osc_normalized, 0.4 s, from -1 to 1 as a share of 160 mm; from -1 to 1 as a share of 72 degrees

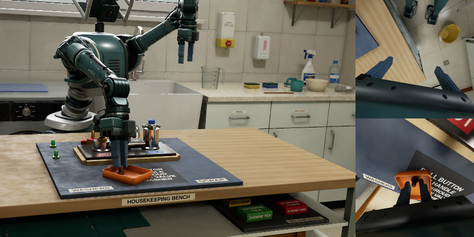R 469 -732 45, 22 -27 -94, 20 95 -23, 23. L 417 -9 277, 0 0 -100, 0 100 0, 110. Base. Camera 1015 -1974 458, -29 93 -20, 95 31 6

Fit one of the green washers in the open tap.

[-0.196, 0.042, 0.289, 0.067, 0.010, -0.104, 0.59, 0.000, 0.000, 0.000, 0.000, 0.000, 0.000, -1.00, 0.000, 0.000, 0.000]
